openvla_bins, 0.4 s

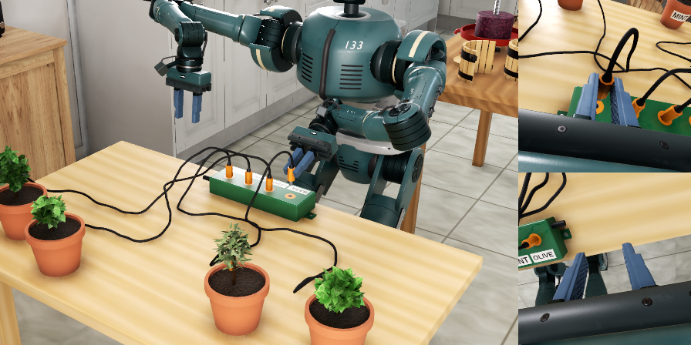R -184 -146 1829, -7 92 38, -82 -27 50, 44. L 79 -6 1685, -53 68 -51, -82 -27 50, 16. Base. Camera 1613, 1 -90 -44

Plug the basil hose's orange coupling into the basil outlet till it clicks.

128 128 128 128 128 128 102 127 145 134 128 128 128 0 128 128 128
